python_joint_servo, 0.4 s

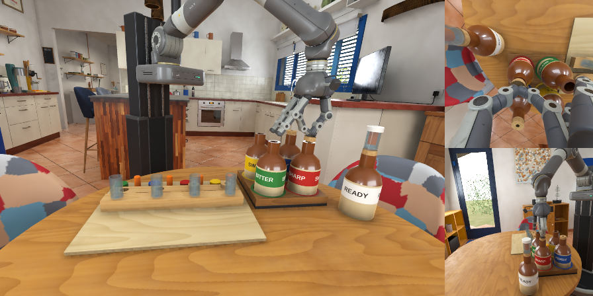R joints 2 57 2 70 -14 58 117, 755 0 240, 5 5 -100, -70 -71 -7, 0, tips 0 -11 175, 30 114 166, 0 5 176, -30 111 168. Torso joints 887. Camera 936 -707 348, -58 77 -26, 79 61 5
arm.servo_j([0.042, 1.002, 0.038, 1.223, -0.250, 1.016, 2.047])
arm.gripper.move(0.000)
arm.move_thumb(0.000, -0.011, 0.175)
arm.move_index(0.030, 0.114, 0.166)
arm.move_middle(0.000, 0.005, 0.176)
arm.move_ring(-0.030, 0.111, 0.168)
torso.move(0.887)

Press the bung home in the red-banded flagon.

arm.servo_j([0.041, 1.041, 0.035, 1.207, -0.245, 1.001, 2.050])
arm.move_thumb(0.000, 0.015, 0.161)
arm.move_index(0.030, 0.104, 0.173)
arm.move_middle(0.000, -0.033, 0.151)
arm.move_ring(-0.030, 0.104, 0.172)
torso.move(0.886)
